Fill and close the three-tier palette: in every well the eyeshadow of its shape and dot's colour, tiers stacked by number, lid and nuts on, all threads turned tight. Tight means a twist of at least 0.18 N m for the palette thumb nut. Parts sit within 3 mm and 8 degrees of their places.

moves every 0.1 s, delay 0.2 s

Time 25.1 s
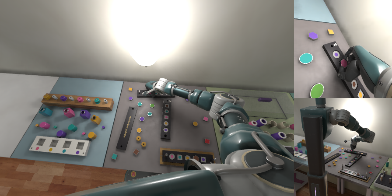C559 R505683371500600501450499586016t517526606i518568608m507545563r490543556l478542551e574603298

Ri499504500m500499506r500499502l501497503
Rm500498507r500498506l500498505
Rt500499500m500499507r500499504
Rm500500506r500497504l500500503
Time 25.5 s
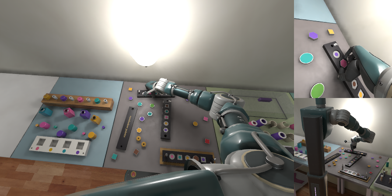C559 R505683370500600501450499586021t516522606i517572608m507543568r490542558l479539554e574603297

Rr500498503
Rr500499503l501500502
Rr500500502
Rm500500501r500500502l500500502
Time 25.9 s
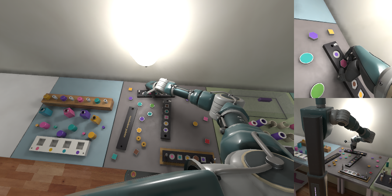C559 R505683370500600501450499586022t517521606i517573608m507543574r490539564l479539557e574603297

R499499499r500500502l500500502
R499494499r500501501
R497488497r500501501
R491483489
R483483478500499500500e506498498
R474488468e501504496
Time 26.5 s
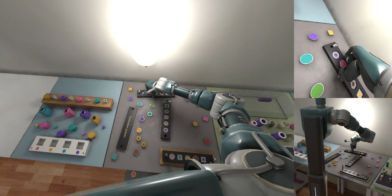C559 R504680370500600501450499586022t517521606i517573608m507543574r490540566l478539559e575602297

R469495463e496510493
R467502462e491515492
R470506466
R480510476
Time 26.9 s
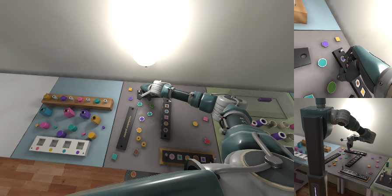C559 R494676357500600501449499586022t517521606i517573608m507543574r490540566l478539559e575605295

R489513486
R496511494
R498506497
hold
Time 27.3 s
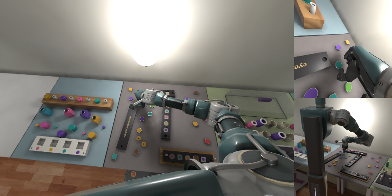C559 R487681349500600500449499586022t517521606i517573608m507543574r490540566l478539559e571610292

R500501499
hold
hold
hold
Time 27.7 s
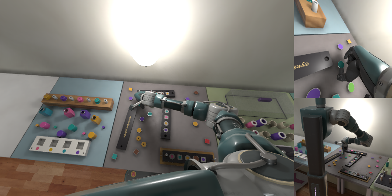C559 R487682349500600501449499586022t517521606i517573608m507543574r490540566l478539559e571610292

R499502500
R499505501
R499509500
R499512499t500503500i500497500
R500511499t501509500i501491500
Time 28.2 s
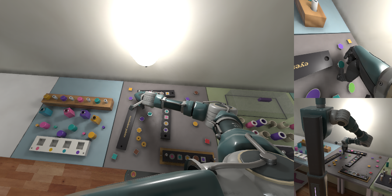C559 R487684349500600500449499586022t517521606i517573608m507543574r490540566l478539559e570611292

R499507499i501495500
R500503499t500502499i500498499m500500499r500500499l500500499
Rt500503498i501497498m500500497r500500497l501500497
Rt500503498i501495497
